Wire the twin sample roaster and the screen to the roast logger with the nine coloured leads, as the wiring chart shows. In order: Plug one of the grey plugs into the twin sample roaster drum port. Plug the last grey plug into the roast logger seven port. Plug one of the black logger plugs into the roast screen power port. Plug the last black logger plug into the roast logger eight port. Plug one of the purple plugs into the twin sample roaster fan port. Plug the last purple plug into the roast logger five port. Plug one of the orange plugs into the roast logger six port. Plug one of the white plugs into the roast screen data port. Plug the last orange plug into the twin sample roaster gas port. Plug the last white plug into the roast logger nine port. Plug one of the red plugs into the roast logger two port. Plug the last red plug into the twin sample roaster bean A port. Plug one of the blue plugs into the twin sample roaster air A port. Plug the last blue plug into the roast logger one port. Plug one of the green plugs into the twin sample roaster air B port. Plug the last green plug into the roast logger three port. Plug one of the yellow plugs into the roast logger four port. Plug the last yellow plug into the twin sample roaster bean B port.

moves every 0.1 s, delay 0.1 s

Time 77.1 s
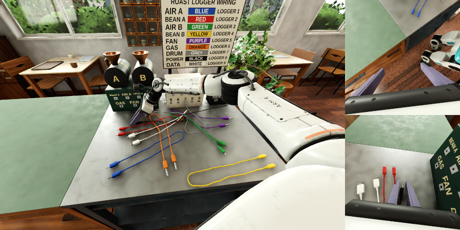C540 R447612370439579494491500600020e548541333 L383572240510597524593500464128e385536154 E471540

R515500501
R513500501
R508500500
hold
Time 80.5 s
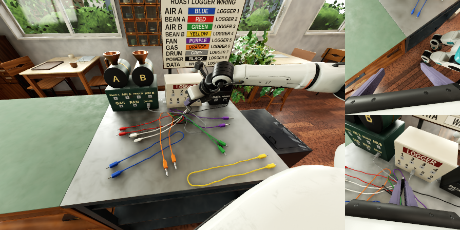C540 R521589382472578555590501544012e607528313 L383572240510597524593500464128e385536155 E471540

R520517527500518499500
R515520527500515500500e483497513
R511520524501512500500
R506518517501507500500
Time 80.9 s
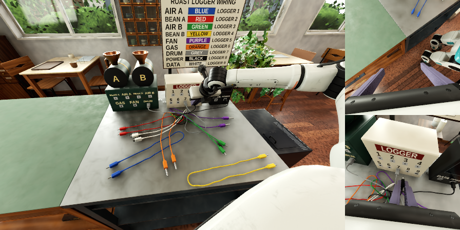C540 R530596393489579560598500518012e602527316 L383572240509597524593500464128e385536154 E471540

R502516510
R500511505500501500500
R499505502
R500502501
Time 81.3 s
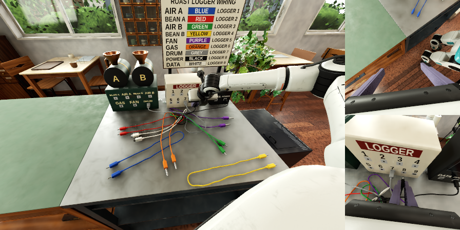C540 R532603398493579561599500511012e598528319 L383572240509597524593500464128e385536155 E471540

hold
hold
hold
hold
R499499505
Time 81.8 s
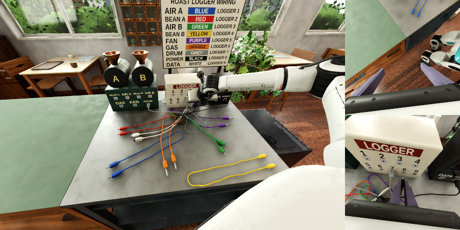C540 R532604398493579561599500511012e598528320 L383572240510597524593500464128e385536155 E471540

R498499510500501500500
R498499510
R499500507
R500500506
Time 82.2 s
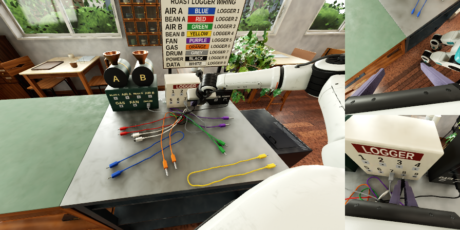C540 R531603402494579561599500510012e596528321 L383572240510597524593500464128e385536155 E471540

R500500506
R499500507
R499499507
R500500506
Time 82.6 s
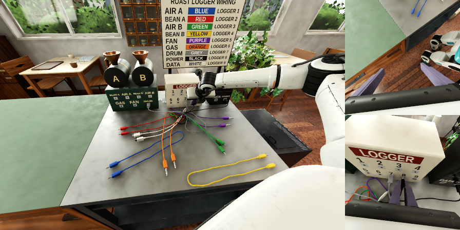C540 R531604404494579561599500510012e594528322 L383572240509597524593500464128e385536155 E471540

hold
hold
R500501507503500500500
R499502511505500500500
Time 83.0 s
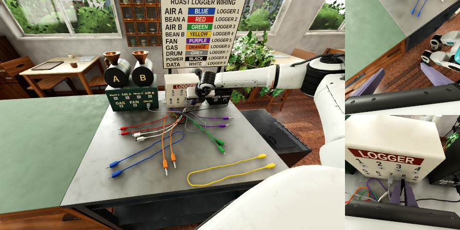C540 R531604405494579561599500510012e594528322 L383572240509597524593500464128e385536155 E471540

R499501513
R499501514
hold
hold
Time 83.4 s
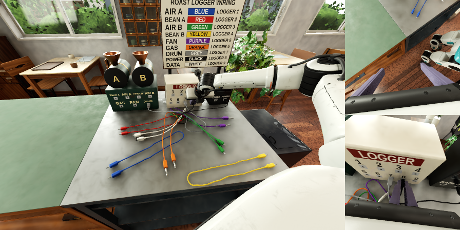C540 R531604406494578562599499510012e593529323 L383572240509597524593500464128e385536155 E471540

hold
R500500505501500501500
R501499499499500500500e501496499
R500499498
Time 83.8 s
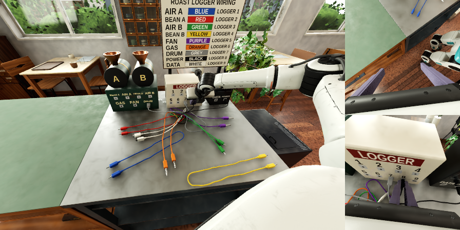C540 R531604406494578562599500510012e593529322 L383572240510597524593500464128e385536155 E471540

hold
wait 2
R500499499500500500511
hold
hold
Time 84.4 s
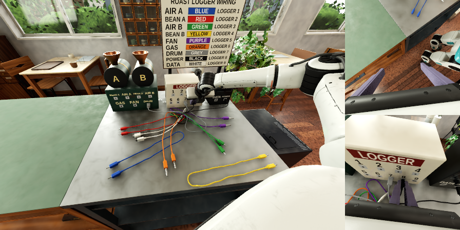C540 R531604405494578562599499510012e593528322 L383572240510597524593500464128e385536154 E471540

hold
hold
hold
R502489491500502500500
R503478482500505500500
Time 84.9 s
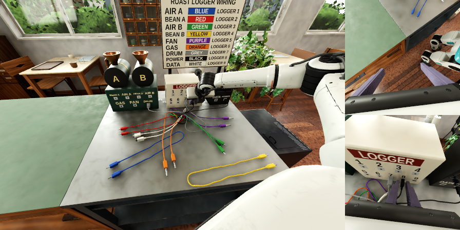C540 R531604405494578562599499510023e593528322 L383572240510597524593500464128e385536154 E471540

R505477480500510500500
R507482482499515500500
R508486485499518500500
R508488486500519500505
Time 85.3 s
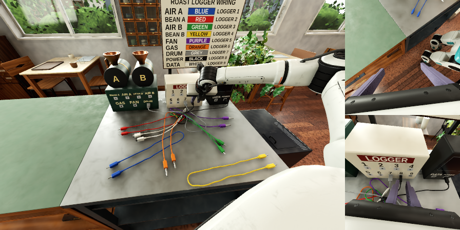C540 R533595397503579562600500496023e596525321 L383572240510597524593500464128e385536155 E471540

R508490487500519500500e487490505
R509491489500519500500e484489506
R510492490499519499500
R511494490499518499500
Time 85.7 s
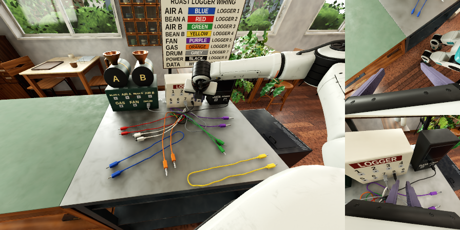C540 R537590392520578559595501467026e591521322 L383572240509597524593500464128e385536155 E471540

R513496491500518500500
R514496492500518500500
R514497494500518500500
R515498495500519500500
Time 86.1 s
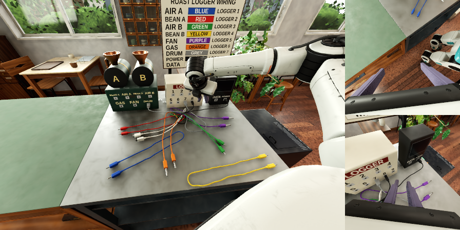C540 R542587388535579551582500442028e586520324 L383572240509597524593500464128e385536155 E471540

R516500495499519499500
R517501495500518499500
R516503495500518500500
R515504495500518500500
